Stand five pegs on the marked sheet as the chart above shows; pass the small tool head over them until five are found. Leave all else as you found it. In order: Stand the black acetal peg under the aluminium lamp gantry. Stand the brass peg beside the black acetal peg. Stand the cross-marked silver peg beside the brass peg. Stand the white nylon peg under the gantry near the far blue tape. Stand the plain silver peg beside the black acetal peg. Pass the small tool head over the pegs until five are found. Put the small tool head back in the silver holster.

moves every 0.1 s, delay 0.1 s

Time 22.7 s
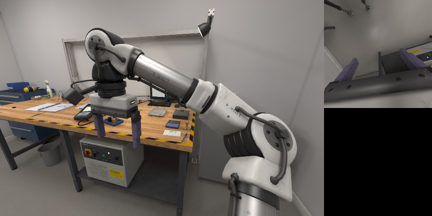C519 R467545323500600500407500538110e543531300 E522518

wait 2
R502502502500502500500
R506504506501506501500
R510507510501510501500
R514510514502514501500
R518513517502518502500
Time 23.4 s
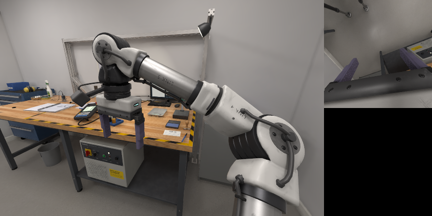C519 R469546325499600501411499545110e546531300 E522518

R524515520503522503500
R530518522503525503500
R535521523503528503500
R540523523504530503500e530507475
R546524523505533504500e532507470
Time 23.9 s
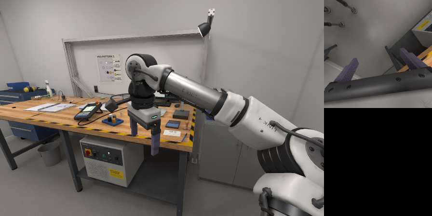C519 R484556337496600508440492580110e558535293 E522518

R551525522505535505500e533509467
R556527519505537505500e532511464
R560529516506538506500e531512459
R564529511506539506500e530513454
R566529506506539507500e527513451
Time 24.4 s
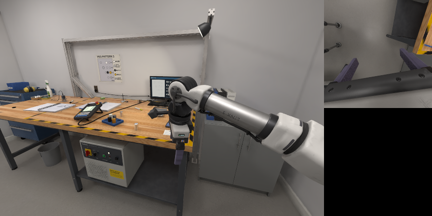C519 R513570347496598520502480598110e574540275 E522518

R567529500507539507500e524513448
R567528495507539507500e520513445
R566528489508538508500e516514442
R564527484508537508500e511514441
R560526479508536508500e507513441
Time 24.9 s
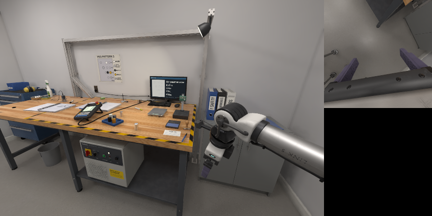C519 R548585344502594533566474570110e586547248 E522518

R556524476508535508500e502512443
R551523473509533509500e498513443
R546521471509530509500e494513446
R541519470509528508500e491512450
R535517471508526508500e489511454
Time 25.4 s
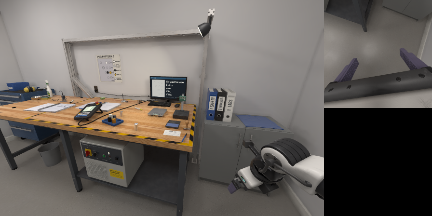C519 R575597331510589544597480516110e586554218 E522518

R529515472508524508500e487509458
R525513473508521507500e485508461
R521511475507518506500e486509467
R517509479506515505500e487507473
R513507483505513504500e489506478
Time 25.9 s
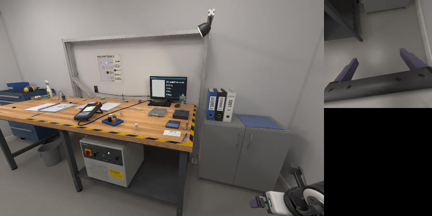C519 R589605317518584551597493476110e579560197 E522518

R509506486504510504500e490504482
R506504489503507503500
R504502493502504502500
hold
R501500499500501500500
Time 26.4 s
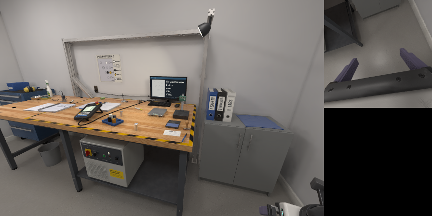C519 R593607311521582553593500463110e575562189 E522518

hold
hold
hold
R500496500e500495500
R500489500e500488500
R500482500e500481500
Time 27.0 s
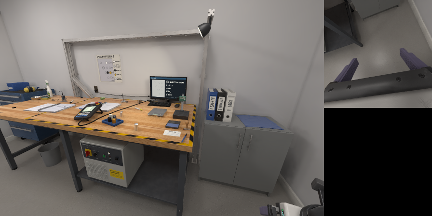C519 R593607311522582553593500462110e574562189 E522518

R500477500e500478500
R500472500e500476500
R500472500e500475500
R500474500e500475500
R500476500e500476500
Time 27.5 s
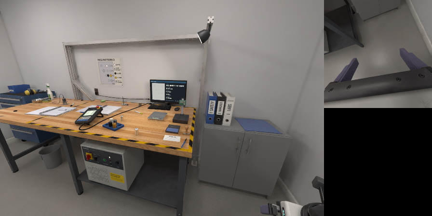C519 R593605311522582553593500462110e574561189 E522518

R500477500e500477500
R500478500e500477500
R500478500e500477500
R500477500e500476500
R500477500e500477500
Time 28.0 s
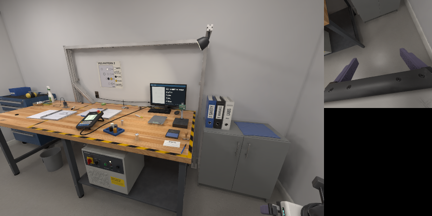C519 R593605311522582553593500462110e574561189 E522518

R500478500e500477500
R500480500e500478500
R500484500e501481500
R500491500e501489501
Re500496500
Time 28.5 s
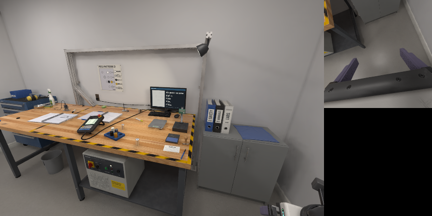C519 R593606311522582553593500462110e575561189 E522518

hold
hold
R500499500
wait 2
B501501500
B501503500
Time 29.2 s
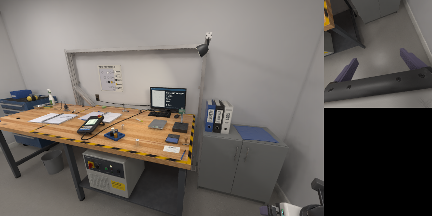C519 R593607311522582553593500462110e575561189 E522518

B502505500
B503507501
B504508501
B504510501
B505512500
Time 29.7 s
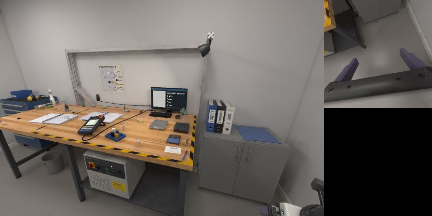C519 R593607311522582553593500462110e575561188 E522518

B506513501
B506515501
B507516501
B508518501
B509520501
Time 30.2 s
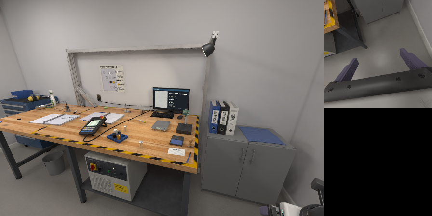C519 R593607311522582553593500462110e575561188 E522518

B509521501
B509523502
B510524502
B511526502
B512527501
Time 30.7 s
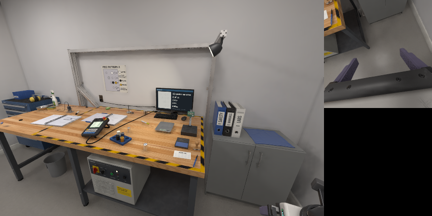C519 R593607311522582553593500462110e574561189 E522518

B512528502
B513530502
B514531502
B514533502
B514534502
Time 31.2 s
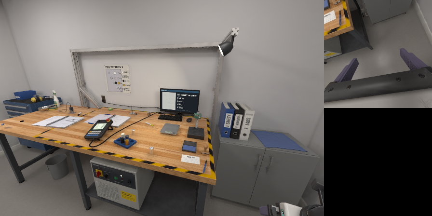C519 R593607311522582553593500462110e576561187 E522518

B515535502
B516536502
B516537503
B516538503
B517539503
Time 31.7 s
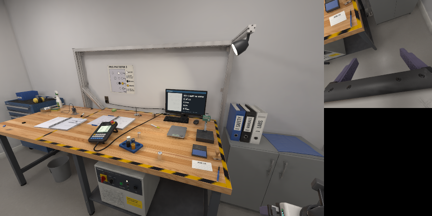C519 R593607311522582553593500462110e576561187 E522518

B518541502
B518542503
B518543503
B518543503
B519544502
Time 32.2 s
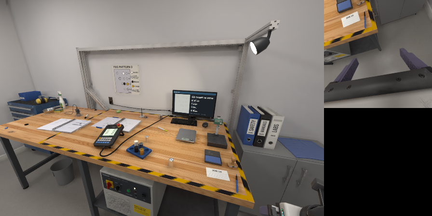C519 R593607311522582553593500462110e576561187 E522518

B520544503
B520545503
B520546503
B520547503
B520548503
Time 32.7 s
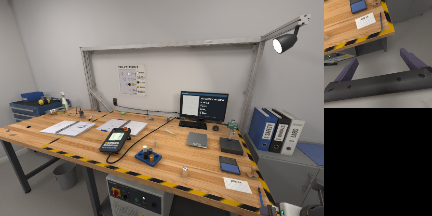C519 R593607311522582553593500462110e576561187 E522518

B520548503
B521548503
B521549504
B521549504
B521549503
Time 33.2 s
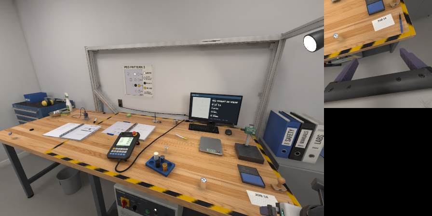C519 R593607311522582553593500462110e576561187 E522518

B521549503
B521550503
B521550503
B522550503
B522550503
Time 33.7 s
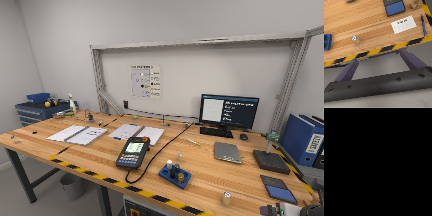C519 R593607311522582553593500462110e577561187 E522518

B521549503
B521549503
B521549504
B521549504
B521549503
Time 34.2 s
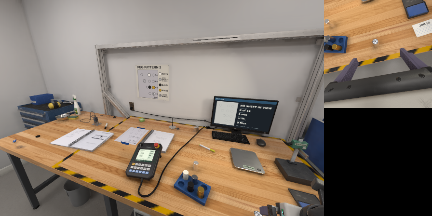C519 R593607311522582553593500462110e576561187 E522518

B521549503
B521548503
B520547503
B520547503
B520546503
